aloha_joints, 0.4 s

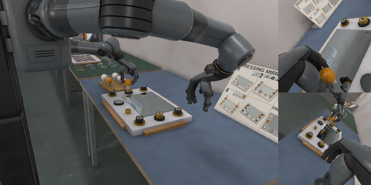R joints 47 89 -56 96 131 -70 -81, 498 -362 211, -1 0 -100, 2 100 0, 51, tips 16 13 124, 27 81 125, 6 80 125, -13 40 67. L joints 8 60 -36 130 35 -61 31, 468 180 132, -6 2 -100, -89 45 6, 36, tips 16 -19 124, 26 -72 125, 6 -71 125, -13 -42 57. Torso joints 740. Base. Camera 19 -869 507, 41 84 -36, 90 -44 1
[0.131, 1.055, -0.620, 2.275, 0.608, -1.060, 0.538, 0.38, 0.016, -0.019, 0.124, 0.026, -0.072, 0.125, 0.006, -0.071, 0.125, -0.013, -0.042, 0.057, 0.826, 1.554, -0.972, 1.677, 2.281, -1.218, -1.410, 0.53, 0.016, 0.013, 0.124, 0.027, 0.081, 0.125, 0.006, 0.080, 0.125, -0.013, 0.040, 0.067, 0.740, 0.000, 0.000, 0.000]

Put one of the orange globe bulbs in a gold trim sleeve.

[0.325, 0.801, -0.805, 2.205, 0.440, -1.241, 0.667, 0.23, 0.018, -0.038, 0.120, 0.025, -0.061, 0.123, 0.006, -0.061, 0.122, -0.013, -0.041, 0.057, 0.825, 1.554, -0.972, 1.675, 2.282, -1.218, -1.411, 0.53, 0.017, 0.012, 0.124, 0.027, 0.080, 0.125, 0.006, 0.080, 0.125, -0.013, 0.040, 0.067, 0.740, 0.000, 0.000, 0.000]
